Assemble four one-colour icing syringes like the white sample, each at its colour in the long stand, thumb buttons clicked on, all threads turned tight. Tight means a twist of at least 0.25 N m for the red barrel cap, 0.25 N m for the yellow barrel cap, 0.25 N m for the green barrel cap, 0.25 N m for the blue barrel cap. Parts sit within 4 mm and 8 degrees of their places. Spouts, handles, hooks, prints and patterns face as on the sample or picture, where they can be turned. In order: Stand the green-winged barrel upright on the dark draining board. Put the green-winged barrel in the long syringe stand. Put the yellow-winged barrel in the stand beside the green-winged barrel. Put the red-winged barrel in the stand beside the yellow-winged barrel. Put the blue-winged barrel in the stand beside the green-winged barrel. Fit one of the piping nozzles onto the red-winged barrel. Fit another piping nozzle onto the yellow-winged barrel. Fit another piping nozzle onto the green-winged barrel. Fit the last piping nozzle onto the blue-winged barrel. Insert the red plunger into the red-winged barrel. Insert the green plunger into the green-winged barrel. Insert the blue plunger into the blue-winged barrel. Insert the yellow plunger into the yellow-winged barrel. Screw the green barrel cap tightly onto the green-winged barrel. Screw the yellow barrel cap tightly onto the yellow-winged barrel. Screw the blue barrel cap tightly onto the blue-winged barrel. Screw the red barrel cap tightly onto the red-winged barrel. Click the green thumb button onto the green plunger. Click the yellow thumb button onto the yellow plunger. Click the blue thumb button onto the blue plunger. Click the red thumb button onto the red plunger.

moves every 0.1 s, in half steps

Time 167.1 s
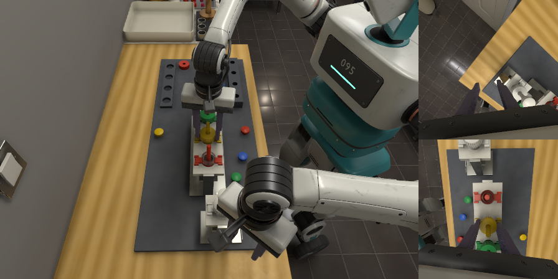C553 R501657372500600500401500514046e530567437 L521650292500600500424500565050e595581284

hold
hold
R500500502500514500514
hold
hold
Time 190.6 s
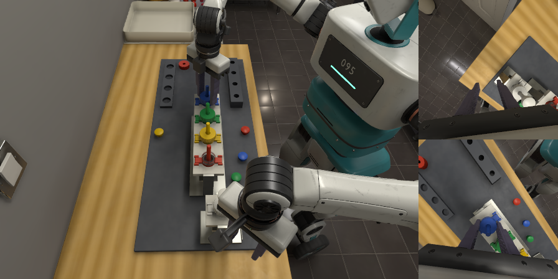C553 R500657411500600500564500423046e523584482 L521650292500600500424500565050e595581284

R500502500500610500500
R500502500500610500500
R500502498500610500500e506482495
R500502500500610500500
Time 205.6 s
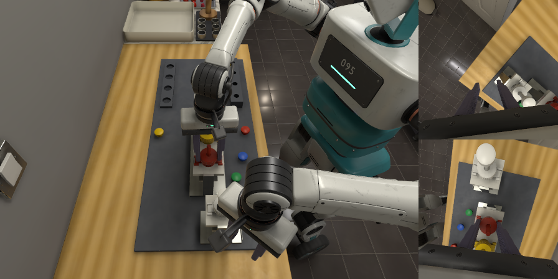C553 R502657353500600500400500502046e531576420 L521650292500600500424500565050e595581284

R500500500500576502500
R500500500500544500500e526480481
R500500500500520500500
hold
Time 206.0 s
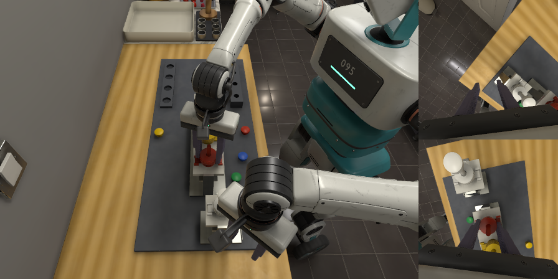C553 R502657353500600500405500531046e535572418 L521650292500600500424500565050e595581284

hold
hold
R500500500500500500510
hold
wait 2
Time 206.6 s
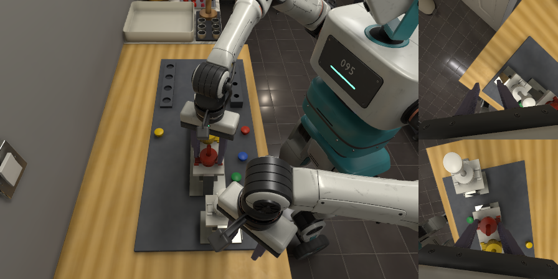C553 R502657353500600500405500531056e535572418 L521650292500600500424500565050e595581284

hold
hold
R500500500500496500500
R500500500500474500500
R500500500500448500500e485512510
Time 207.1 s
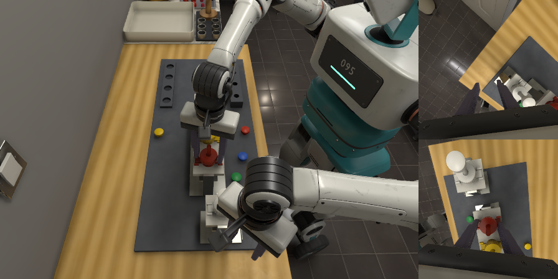C553 R502657353500600500403500523056e535573418 L521650292500600500424500565050e595581284

R500500500500422500500
R498500500500406500500
R500500500500398500500
R500500500500396500500
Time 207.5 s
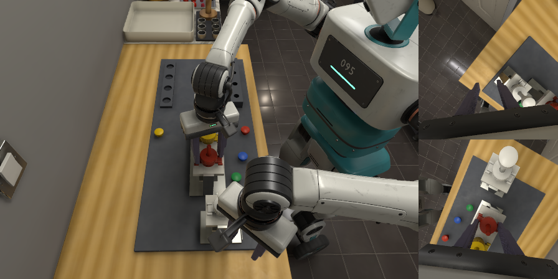C553 R502657353500600500409500458056e531576421 L521650292500600500424500565050e595581284

R500500500500398502500
R500500500500398502500
R500500500500396500500
R500500500500396500500
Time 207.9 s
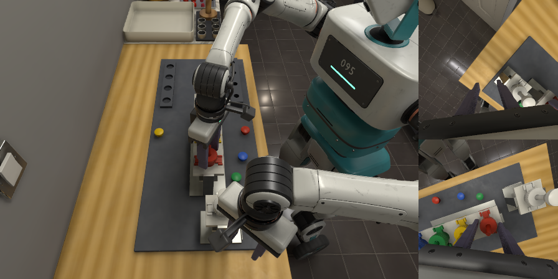C553 R502657353500600500466500406056e528579423 L521650292500600500424500565050e595581284

R500502500500398500500
R500500500500398500500
R500500500500398500500
R500500500500398500500
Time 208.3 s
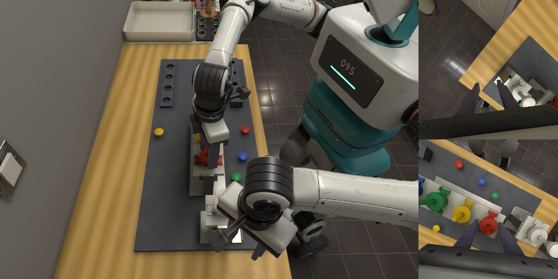C553 R502657353500600500541500409056e526583424 L521650292500600500424500565050e595581284

R500502500500396500500e494508503
R498500500500396500500
R500500500500398500500
R500500500500398500500
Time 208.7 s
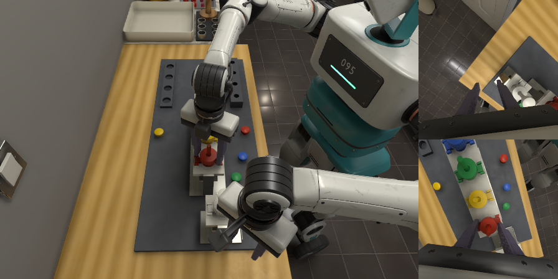C553 R502657353500600500593500464056e524585424 L521650292500600500424500565050e595581284

R500500500500396500500
R500500500500396500500
R500500500500398500500
R500500500500398500500
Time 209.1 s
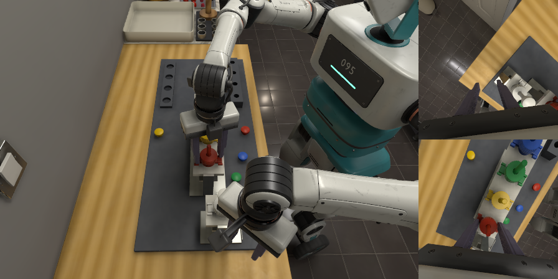C553 R502657353500600500591500541056e523588425 L521650292500600500424500565050e595581284

R500500500500396500500
R500500500500396500500
R500500500500398500500e500502500
R500500500500398500500
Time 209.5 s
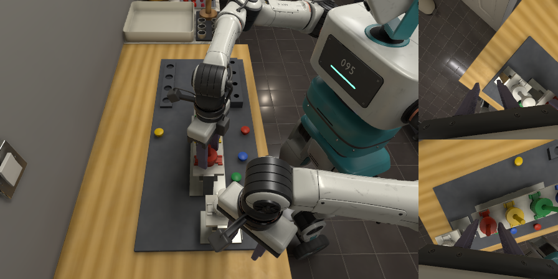C553 R502657353500600500536500593056e522590425 L521650292500600500424500565050e595581284

R500500500500396500500
R500500500500396500500
R500502500500398500500
R500500500500400502500
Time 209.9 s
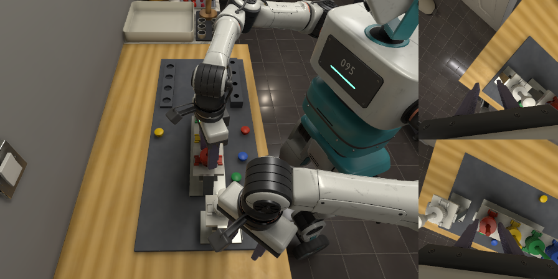C553 R502657353500600500460500592056e522592425 L521650292500600500424500565050e595581284

R500500500500414502500
R500500500500434500500
R500500500500464500500
R500500500500488500500
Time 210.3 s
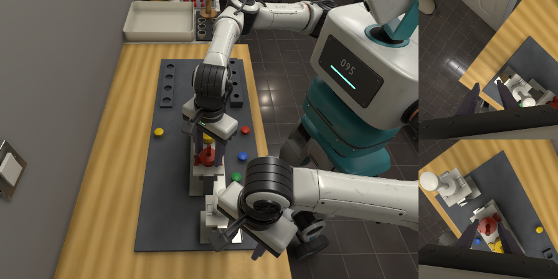C553 R501657353500600499421500562056e521594426 L521650292500600500424500565050e595581284

hold
R500500500500500500485
hold
hold
hold
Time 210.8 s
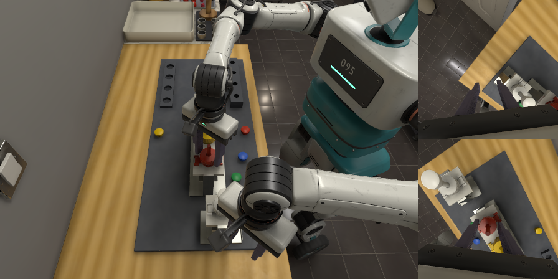C553 R502657353500600499421500561047e521594426 L521650292500600500424500565050e595581284

hold
hold
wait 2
R500502500500518500500
R500504500500538500500
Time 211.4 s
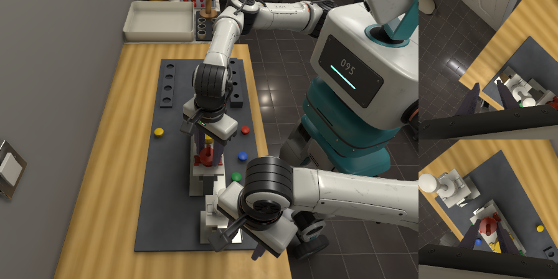C553 R501657353500600499427500568046e521594426 L521650292500600500424500565050e595581284

R500506500500568500500
R500506500500594500500
R500506500500608500500e504488498
R500506500500610498500
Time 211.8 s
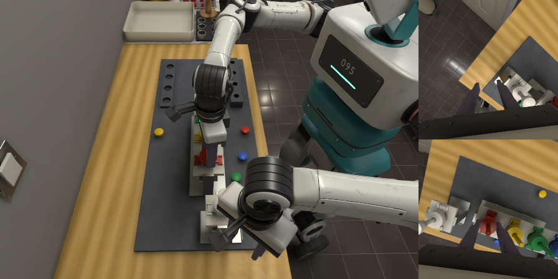C553 R502657353500600500488500599046e522592425 L521650292500600500424500565050e595581284

R500504500500610498500
R500504500500610500500
R500504500500610500500
R500504500500610498500
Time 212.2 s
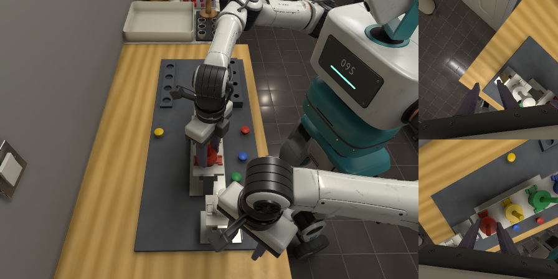C553 R502657353500600500565500576046e522590425 L521650292500600500424500565050e595581284

R500504500500612498500e506486499
R500504500500612500500
R500504500500610500500
R500504500500608500500
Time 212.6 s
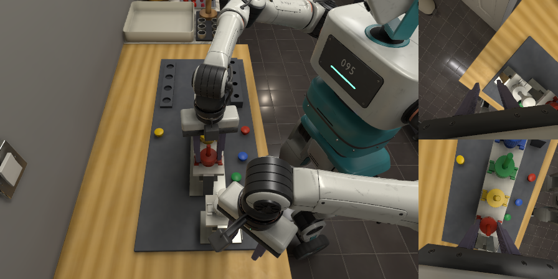C553 R501657353500600500600500503046e524587425 L521650292500600500424500565050e595581284

R500504502500610500500
R502504502500610500500
R502504500500610500500
R500502500500610500500e510482495
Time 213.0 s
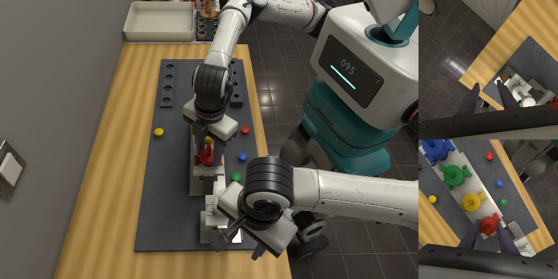C553 R502657353500600500570500428046e525585424 L521650292500600500424500565050e595581284

R500502500500610500500
R500502500500610500500
R500502500500610500500
R500502500500610500500
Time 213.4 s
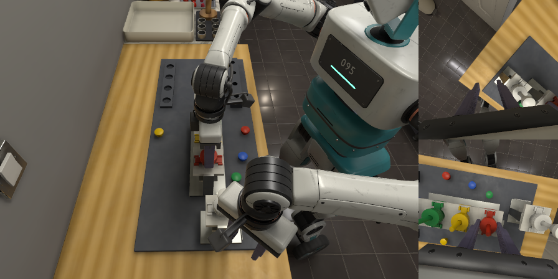C553 R502657353500600499494499400046e527581423 L521650292500600500424500565050e595581284

R500502500500608500500
R500502500500608500500
R500502500502610500500e519480488
R500502500502610500500
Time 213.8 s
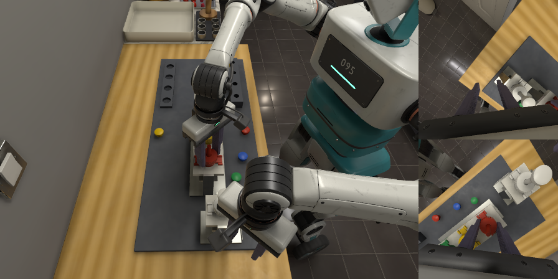C553 R502657353500600500422500437046e529578422 L521650292500600500424500565050e595581284

R500502500500610502500
R500500500500606500500
R498500500500588500500
R498500500500570500500
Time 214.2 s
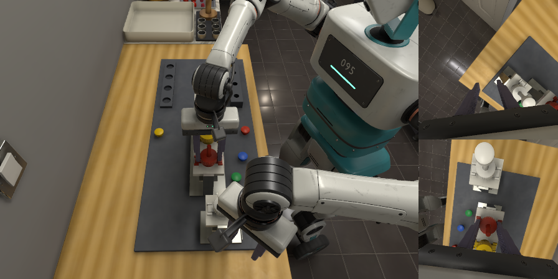C553 R502658353500600500400500500047e532575420 L521650292500600500424500565050e595581284

R498500500500558500500
R500500500500544500500
R500500500500528500494
hold
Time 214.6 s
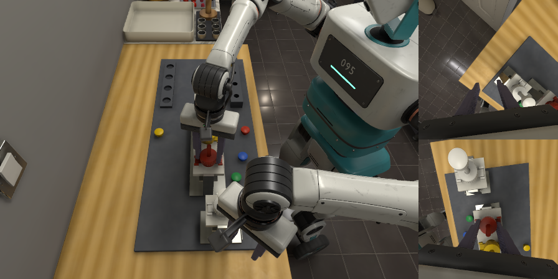C553 R502658353500600500403500525046e533574419 L521650292500600500424500565050e595581284

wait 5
R500500498500504500514
hold
hold
hold
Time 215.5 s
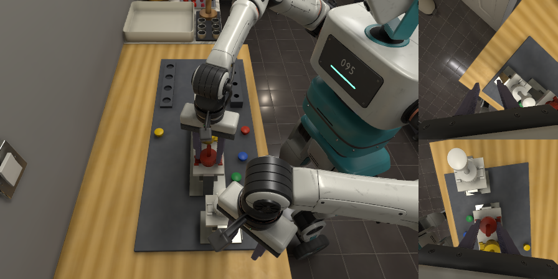C553 R502658353500600500403500525050e533574419 L521650292500600500424500565050e595581284

hold
hold
hold
hold
hold
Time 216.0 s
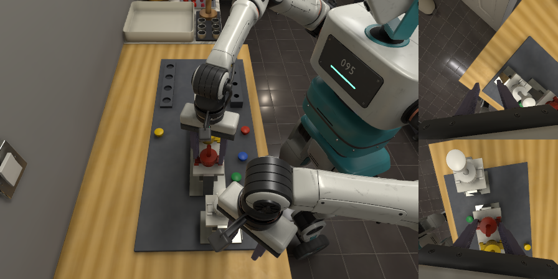C553 R502658353500600500404500526060e533574419 L521650292500600500424500565050e595581284

R500478502
R500454502
R504426500
R510414501500494500488
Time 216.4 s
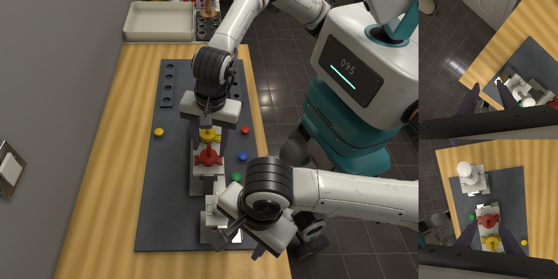C553 R502645353500600500403500526060e535571420 L521650292500600500424500565050e595581284

R525436503504468502500
R539472506510440501500
R547494507512428501500
R549504507512426501500
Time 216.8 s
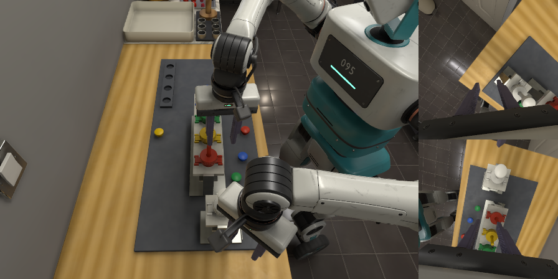C553 R511639354498600506402499482048e538566420 L521650292500600500424500565050e595581284

R551522507510426501500
R551542507510428501500
R547566507508434503500
R539588504506444503500
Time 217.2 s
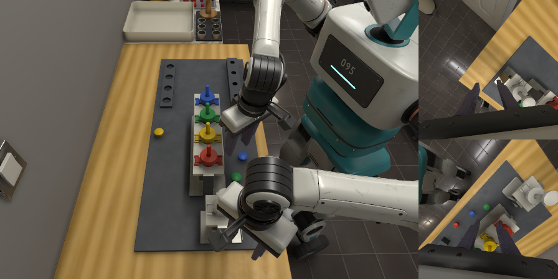C553 R521651355491599510424500435048e539566421 L521650292500600500424500565050e595581284

R524600501504466502500
R510604501502486502500e491532477
R504604502e482544480
R502600500e472556485
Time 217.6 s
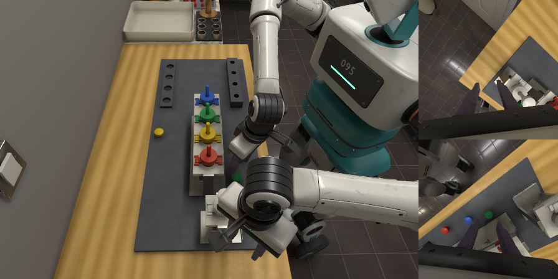C553 R524673356489599511432500427048e536573417 L521650292500600500424500565050e595581284

R500578500e477548488
R498552500e483536494
R500526500e486524501
R500508500e490514505
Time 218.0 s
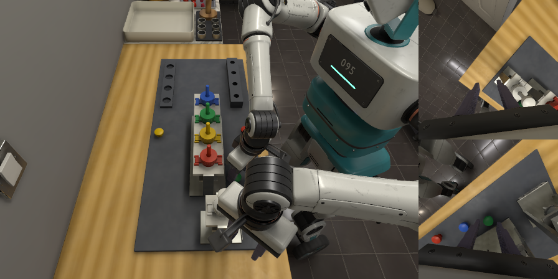C553 R524683356489599511432500427048e531582415 L521650292500600500424500565050e595581284

hold
hold
hold
R500514500
R500530500
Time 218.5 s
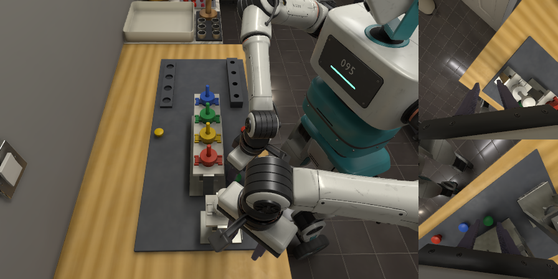C553 R524684356489599511431500427048e531583415 L521650292500600500424500565050e595581284

R500534500
R498530500
R500518500
R500506500
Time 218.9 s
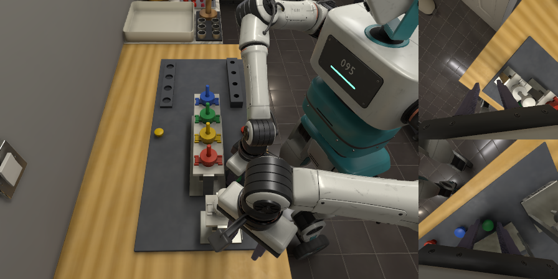C553 R524691356489599511431500427048e530586414 L521650292500600500424500565050e595581284

hold
R500500500500500498472
hold
R500500500500500500500
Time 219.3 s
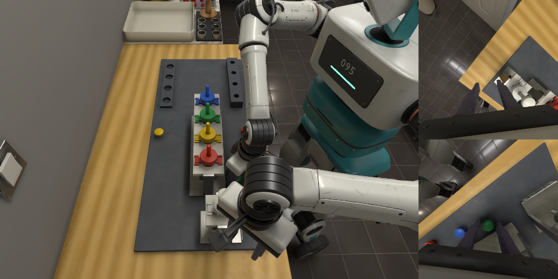C553 R524691356489599510431500427048e530587414 L521650292500600500424500565050e595581284

hold
hold
hold
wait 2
R500480502
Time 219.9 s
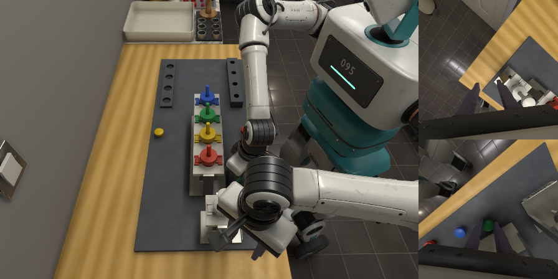C553 R524691356489599510432500427031e530587414 L521650292500600500424500565050e595581284

R498454504
R493426509
R491406513
R490398515
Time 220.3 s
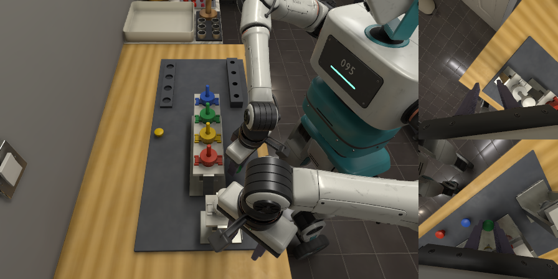C553 R522676357489599510432500427031e531578419 L521650292500600500424500565050e595581284

R488398519
R483400526
R478404535
R469412548
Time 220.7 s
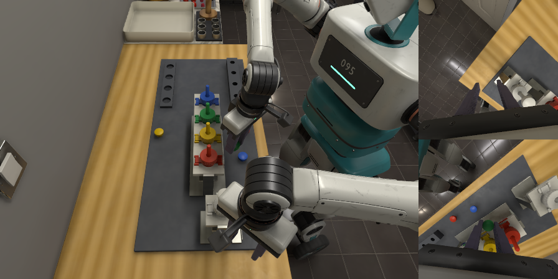C553 R519654363489599510432500427031e532568429 L521650292500600500424500565050e595581284

R462422558
R455438569
R450454576
R446470582
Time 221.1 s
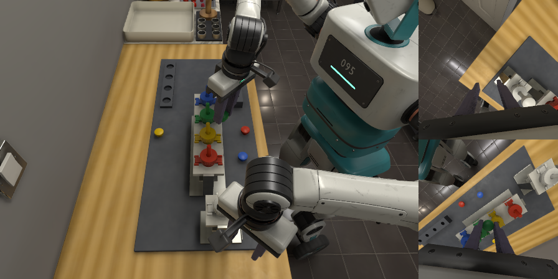C553 R509639378489599510432500427031e531563444 L521650292500600500424500565050e595581284

R446484582
R460502561
R478514535
R489514513
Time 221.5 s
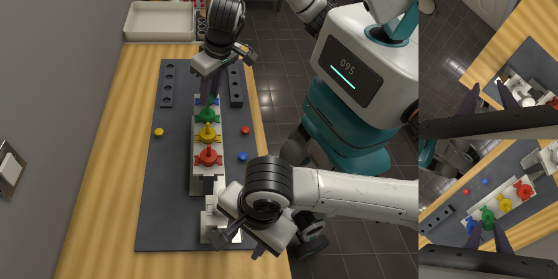C553 R501639391489599510432500427031e529564456 L521650292500600500424500565050e595581284

hold
hold
R500500500
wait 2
R500506502
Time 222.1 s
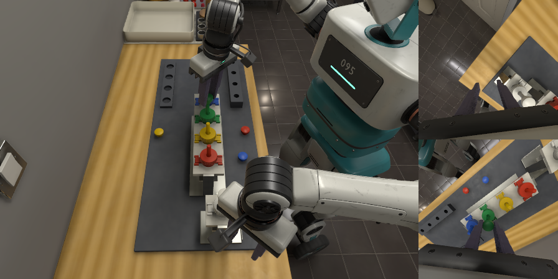C553 R500640391489599511432500427031e529564456 L521650292500600500424500565050e595581284

R502514502
R502518502
R500518500
R500522500
